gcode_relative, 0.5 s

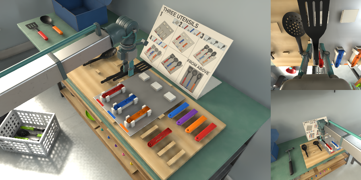R 910 35 98, 0 0 -100, 0 -100 0, 23. Base. Camera 433 -600 776, 44 54 -71, 77 -63 0

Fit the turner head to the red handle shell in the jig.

G91 G1 X0.5 Y-9.3 Z-19.8 A0.0 B0.0 C0.0 S0.0
